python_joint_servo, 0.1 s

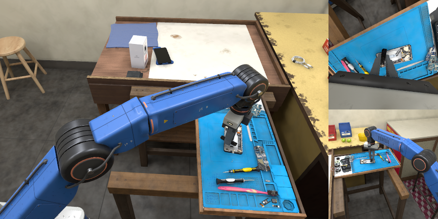R joints -29 41 50 0 89 62, 1057 371 764, 0 0 -100, 54 84 0, 17. Camera 840 -173 1470, -4 70 -72, 100 6 0
arm.servo_j([-0.508, 0.720, 0.864, 0.001, 1.553, 1.082])
arm.gripper.move(0.017)

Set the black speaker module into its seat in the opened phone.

arm.servo_j([-0.486, 0.729, 0.860, 0.002, 1.548, 0.794])
arm.gripper.move(0.015)
